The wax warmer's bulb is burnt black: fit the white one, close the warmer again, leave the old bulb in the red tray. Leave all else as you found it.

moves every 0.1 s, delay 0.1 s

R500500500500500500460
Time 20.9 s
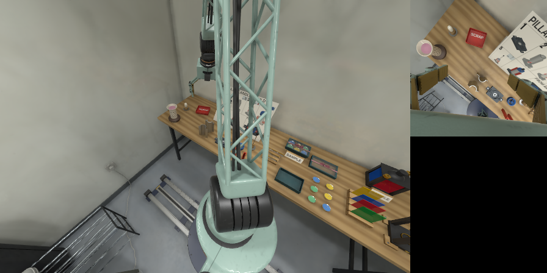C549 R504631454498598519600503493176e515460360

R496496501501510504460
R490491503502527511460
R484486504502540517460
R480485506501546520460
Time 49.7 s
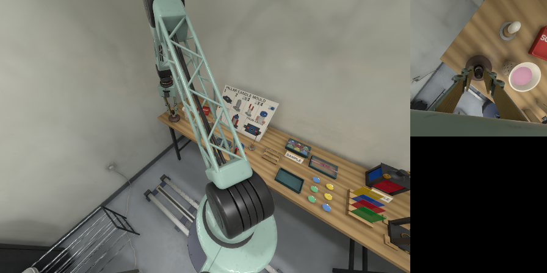C549 R433681478500600500599500487035e467512402

R500500500500543500500
R500501500500543500500
R500500500500542500500
R500500500500542500500
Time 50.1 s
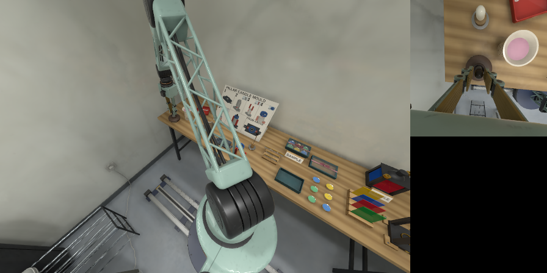C549 R433681478500600500572500431035e467512402

R500500500500542500500
R500500500500542500500
R500500500500542500500
R500500500500543500500
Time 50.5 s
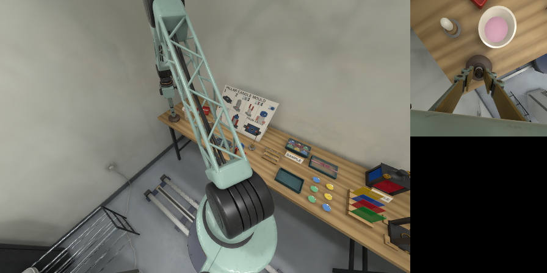C549 R433681478500600500520500402035e467512402

R500500500500543500500
R500500500500542500500
R500500500500542500500
R500500500500542500500
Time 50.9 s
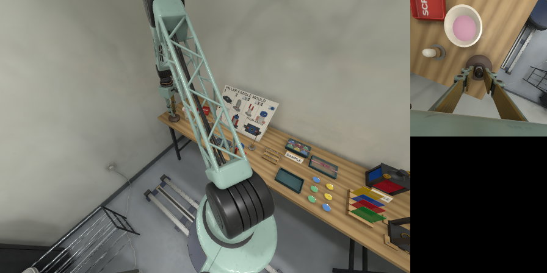C549 R433681478500600500458500409035e467512402

R500500500500542500500
R500500500500542500500
R500500500500542500500
R500500500500542500500
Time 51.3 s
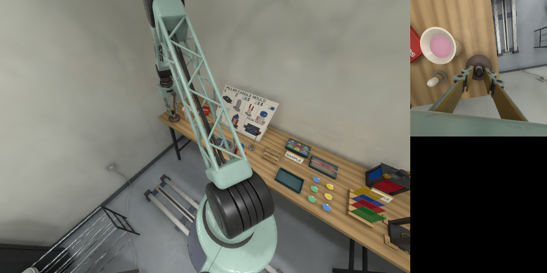C549 R433681478500600500413500450035e467512402

R500500500500542500500
R500500500500543500500
R500500500500543500500
R500500500500542500500
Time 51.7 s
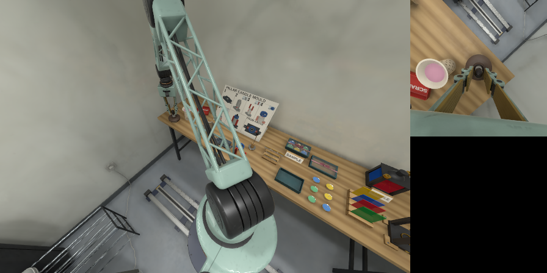C549 R433681478500600500401500510035e467512402

R500500500500542500500
R500500500500542500500
R500500500500542500500
R500500500500543501500
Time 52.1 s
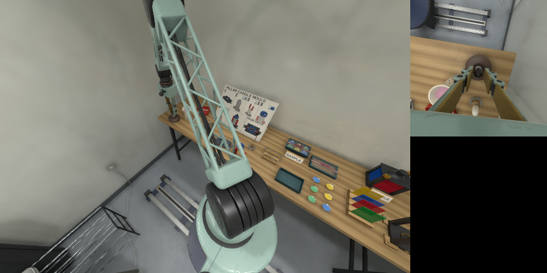C549 R433681478500600500424500565035e467512402

R500500500500543501500
R500500500500542500500
R500500500500542500500
R500500500500542500500
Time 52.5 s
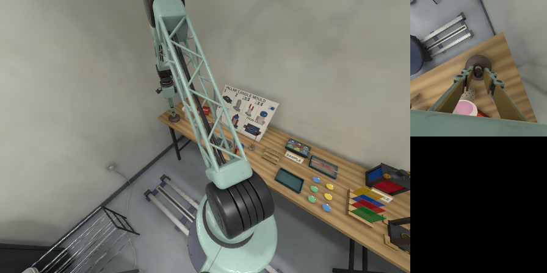C549 R433681478500600500477500597035e467512402

R500500500500542500500
R499500500500542500500
R500500500500543500500
R500500500500543500500
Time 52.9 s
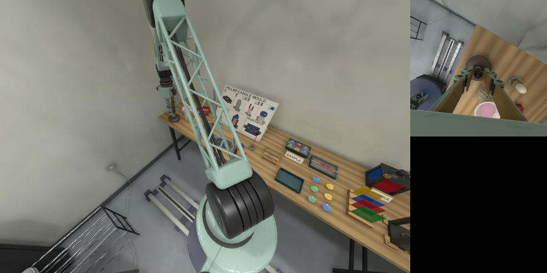C549 R433681478500600500538500593035e467512402

R500500500500542500500
R500500500500534500500
R500500500500518500500
R500500500
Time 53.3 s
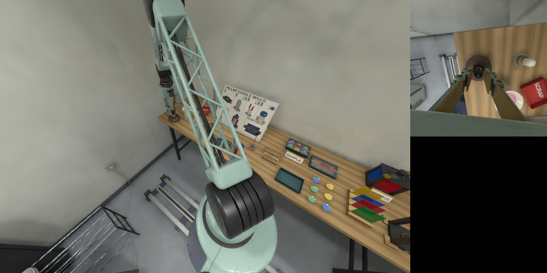C549 R433681478500600500580500560035e467512402

R500500500500500500500
R500500500500500500485
R500500500
hold
hold
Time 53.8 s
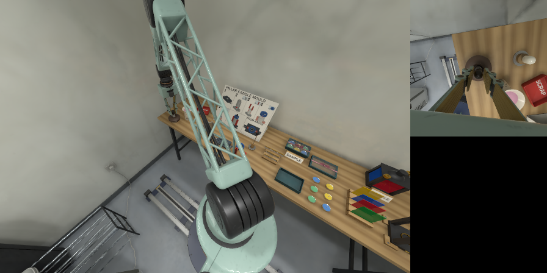C549 R433681478500600500581500559026e467512402

hold
hold
R500500500500500500493
hold
R500500500500500500504
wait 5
R500500500500483500500
R500499500500465500500
R500499500500457500500
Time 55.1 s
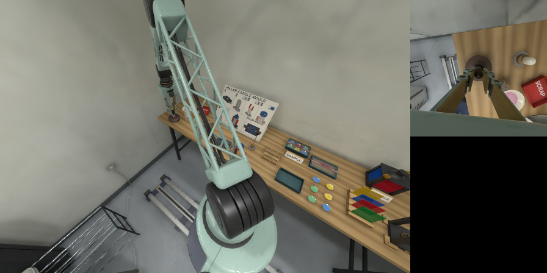C549 R433681478500600500576500566024e467512402

R501499500500458500500
R501499500500458500500
R501499500500458500500
R501499501500458500500
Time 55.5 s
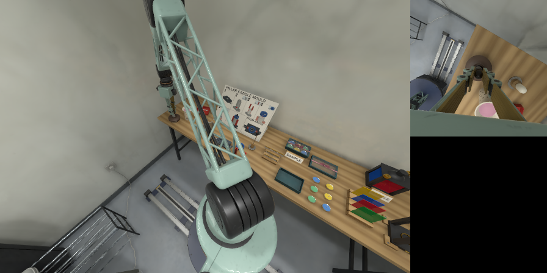C549 R433681478500600500523500597024e467512402

R501499501500457500500
R501499501500458500500
R500499501500458500500
R500499501501457500500
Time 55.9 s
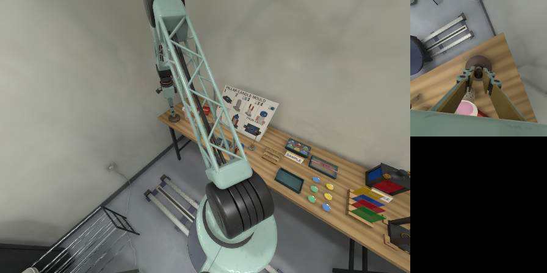C549 R433681477499600499462500593024e468512402

R500499501501457500500
R500499502501458500500
R500499502501458500500
R500499502501458500500
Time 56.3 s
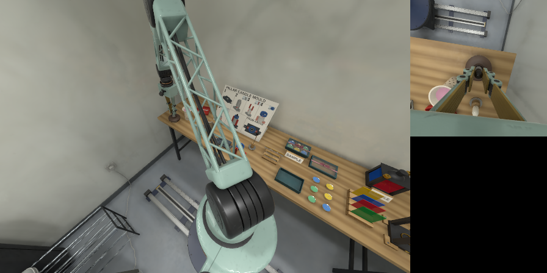C549 R433681477500600499415500553024e467512402

R500499502501457500500
R500499502501457500500
R500499502501457500500
R499499502501458500500
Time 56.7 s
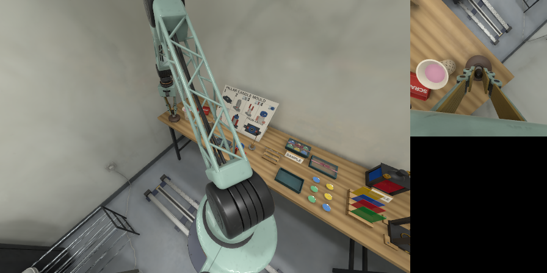C549 R433680477500600499400500494024e467512402

R499499502501458500500
R499499502500458500500
R499499502500458500500
R499499502501458501500
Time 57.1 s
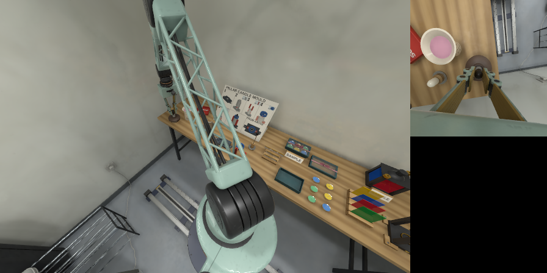C549 R433680477500600499422500437024e467512402

R499499501501457501500
R499499501500457501500
R499499501500457500500
R499499501500458500500
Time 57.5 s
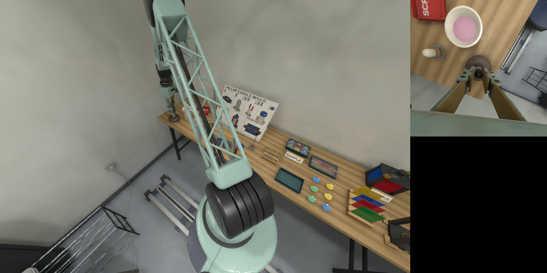C549 R434680478500600500474500404024e467512402

R499499500500458500500
R499499500500458500500
R499499500500458501500
R499499500500457501500
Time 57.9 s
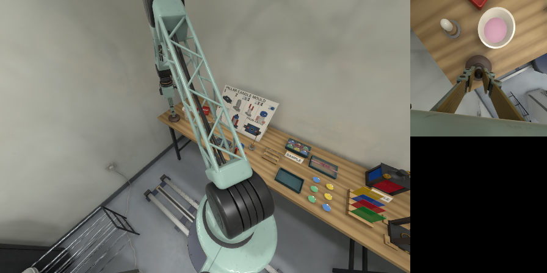C549 R434680478501600500534500406024e467512402

R499499500500457500500
R499499500500458500500
R499499499500458500500
R499499499500458501500
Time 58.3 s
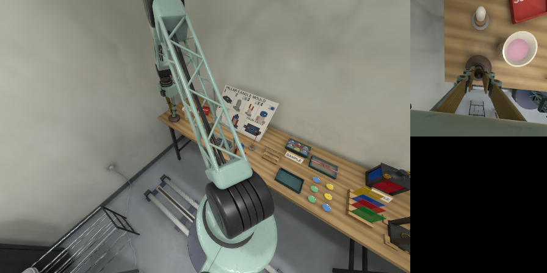C549 R434680478501600500583499444024e467512402

R499499499500457500500
R500499499500457501500
R500499499500463500510
R500499499500479500500
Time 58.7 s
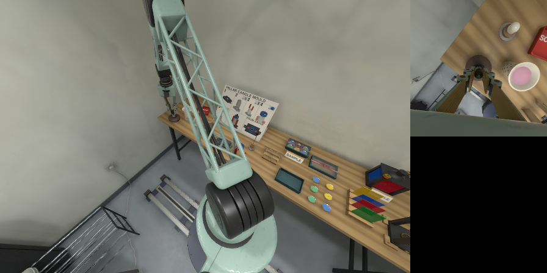C549 R433680478500600500600500502024e467511402

hold
hold
R500501500499505500500
R500501500500520500500
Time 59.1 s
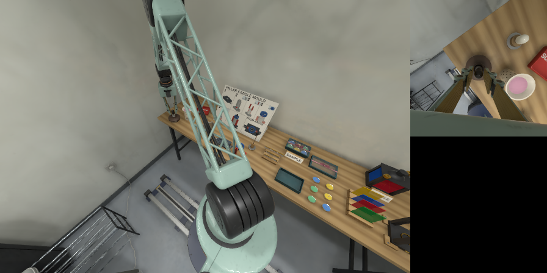C549 R433680478500600501598500521035e467511402

R500500500500535500500
R500499500500542500500
R500500501500543500500
R500501500500543500500
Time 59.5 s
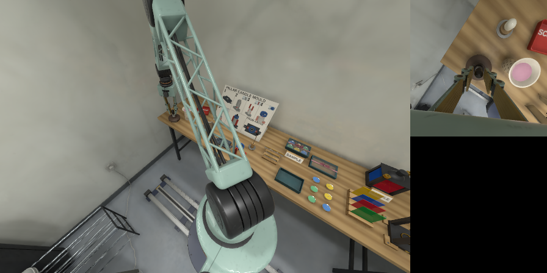C549 R433680478500600500598500479035e467511402

R500500500500542500500
R500500500500542500500
R500500500500543500500
R500500500500542500500
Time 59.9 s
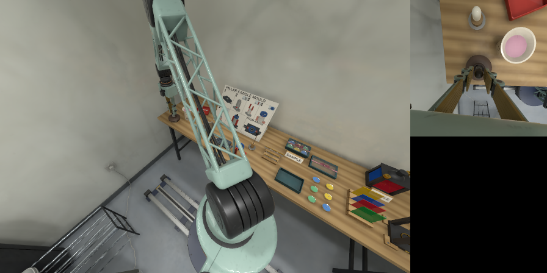C549 R433680478500600500567500426035e467512402

R500500500500542500500
R500500500500542500500
R500500500500530500500
R500500500500513500500
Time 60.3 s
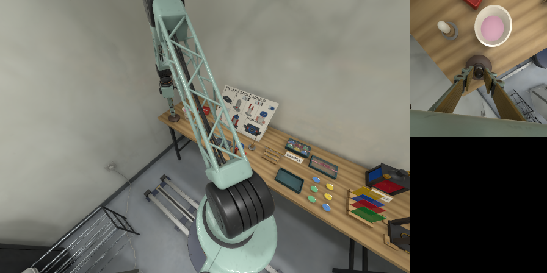C549 R433680478500600500512500401035e467512402

R500500500
R500500500500500500484
hold
hold
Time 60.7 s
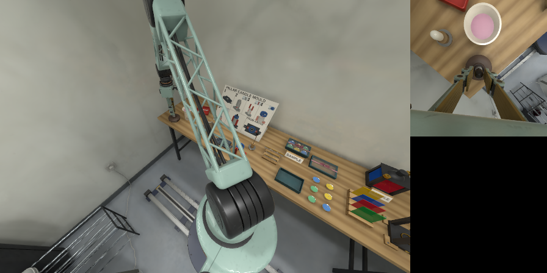C549 R433680478500600500500500400035e467511402

hold
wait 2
R500500500500499500500
R500500500501487500490
R500500500501471500500
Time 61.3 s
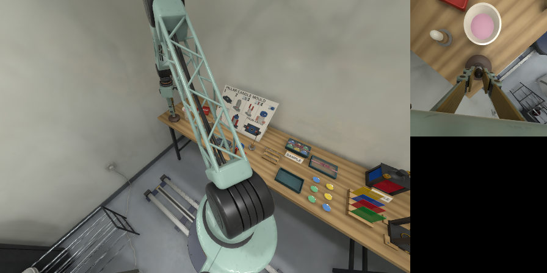C549 R433680478500600500501500400025e467512402

R500500500500461500500
R500500501500458500500
R500499500500458500500
R500499500500458500500
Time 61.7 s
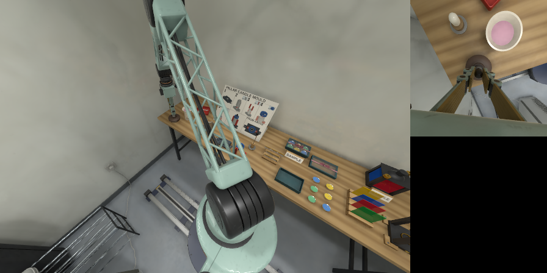C549 R433680478500600500549500413024e467511402

R500499500500458500500
R500499500500457500500
R500499500500457500500
R500499500501458500500
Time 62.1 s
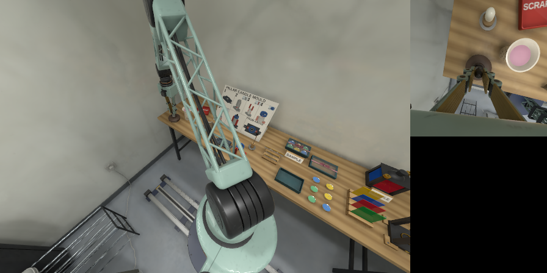C549 R433680477500600500590500457024e467511402

R500499501500458500500
R500498501500463500500
R500495501500479500500
R500493500501493500500
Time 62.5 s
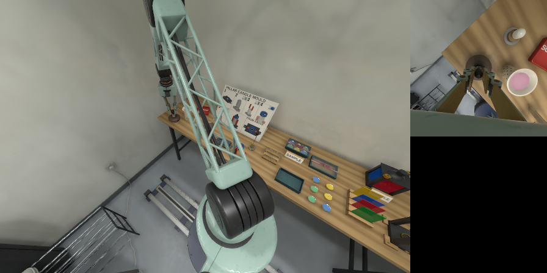C549 R433680478500600499599500515024e467511402

hold
hold
hold
R501488500
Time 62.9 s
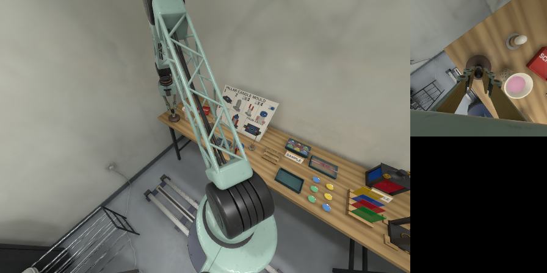C549 R433678478500600500598500521024e468510401

R503476501
R512467504505499501500
R523468509510498501500
R534468512514497502500
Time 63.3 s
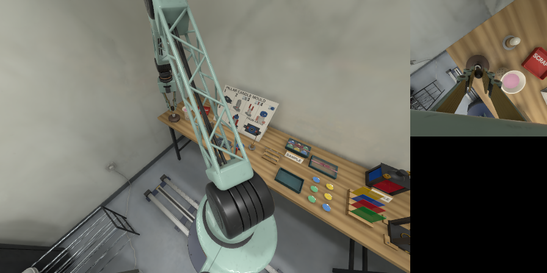C549 R435670478500600503598500522024e470504398

R539469515516496502500
R542471516517496502500
R542471516517497502500
R544476516517497502500
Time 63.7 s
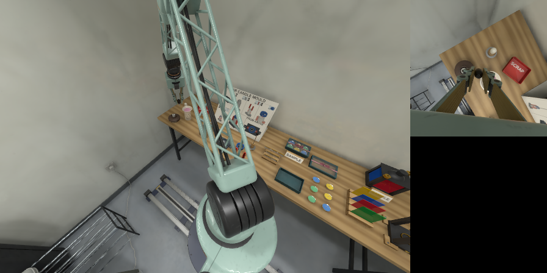C549 R451657484495597525596498527024e483488389

R545484518516497502500
R547499518514498503500
R547511518512498503500
R544523518511497504500
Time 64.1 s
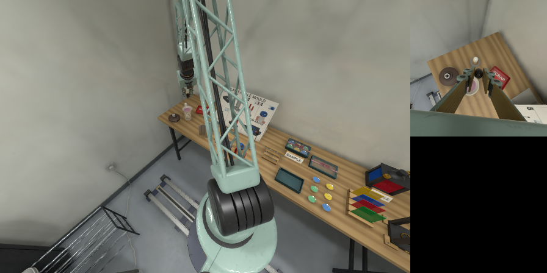C549 R469651491489588545595496530024e496481385

R542529518510497505500
R536537514509497505500
R532542513509497506500
R530544511509497507500
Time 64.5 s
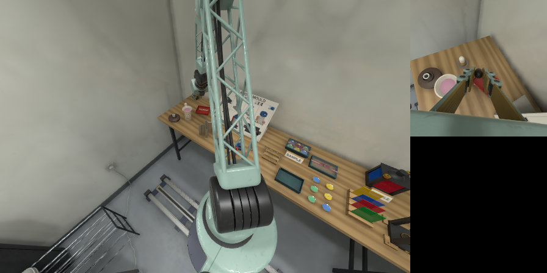C549 R486662498481580556594498534024e509490396

R527545510509497508500
R522541508508497508500
R517534507507498507500
R510521503504499504500
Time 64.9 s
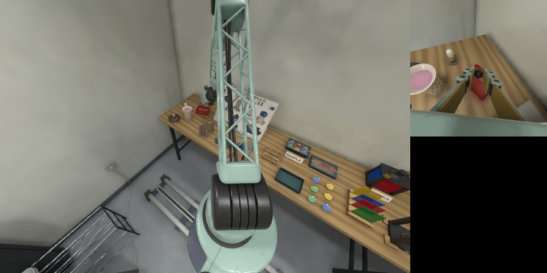C549 R497680502471571564592503538024e522508411

hold
hold
hold
hold
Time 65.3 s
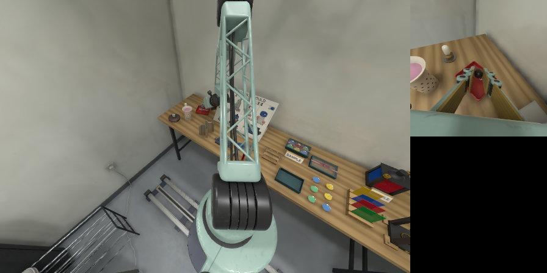C549 R499685503467567567592505540024e526514416

hold
R500507501
R500514501
R500516501
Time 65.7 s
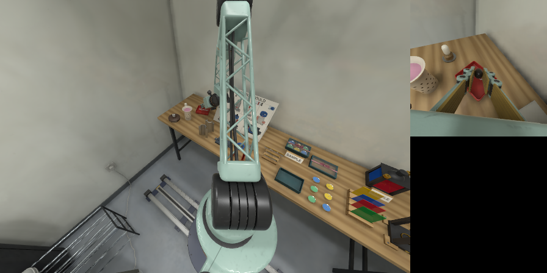C549 R499686503468568566592505539024e526515416

R501512499501500501513
R501506499
R500503500500500500500
hold
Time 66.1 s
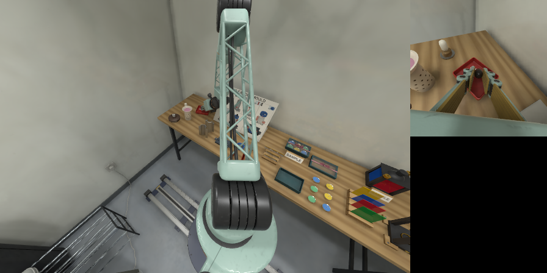C549 R499691503467567567592506540025e527520419

hold
hold
hold
hold
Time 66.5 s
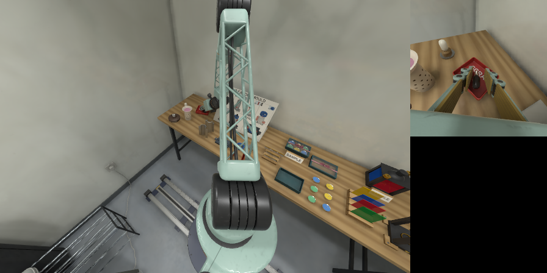C549 R499691503467567567592505540038e526520419

hold
R502487494
R502474489499500499500
R493467491496501496500
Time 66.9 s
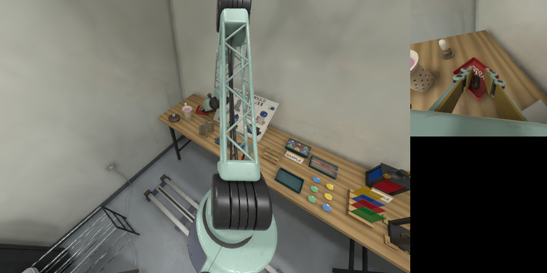C549 R500690502467567567592506540038e527518418

R481473498492503492508
R472483505488504489500
R469490509485505488500
R468495513483507489500
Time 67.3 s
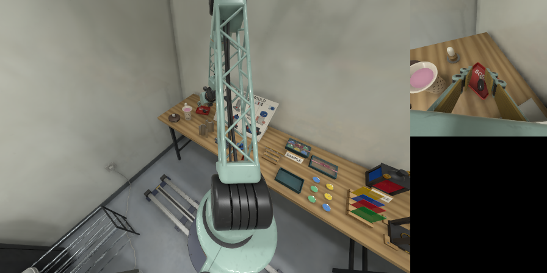C549 R494679501475575561593501537045e517504409

R467496512483508489500
R467495512483508491500
R466496513483509493500
R467494515483510496500
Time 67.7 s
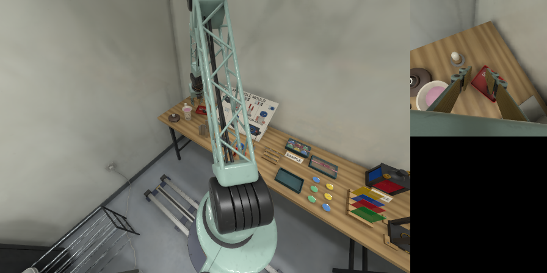C549 R480678505493590543596495528046e499502406

R469497513483510496500
R467498512483509498500
R469498511483509500500
R472498510485508502500
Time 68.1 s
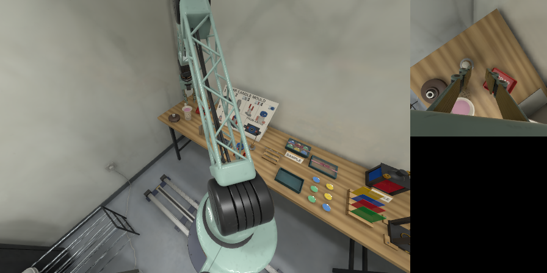C549 R467675511502598519599495515046e488513410

R475499509487506503500
R485501505493503503500
R495501502498501502500
hold
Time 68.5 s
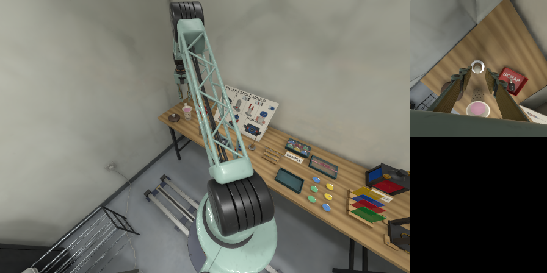C549 R457675514501600500600499507046e484527417

R501500501
hold
hold
R499509499
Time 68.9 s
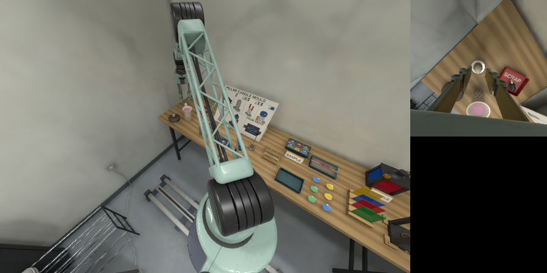C549 R457675514500600500600500507046e484527418

R499519499500500500494
R499527499
R500527500
R500522500
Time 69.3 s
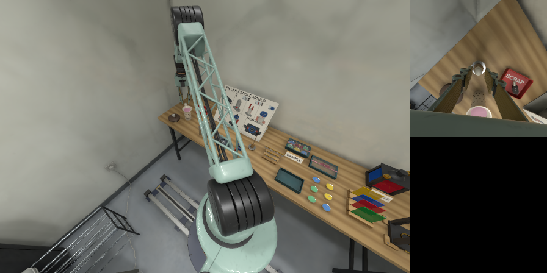C549 R457681514500600500600500507040e483531419

R500516500
R500508500
hold
hold
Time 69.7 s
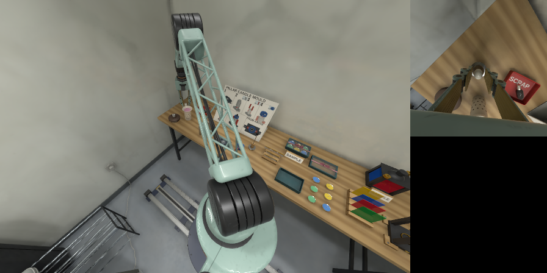C549 R457688514500600500600500507040e483535421

R500499500500500500480
hold
hold
hold
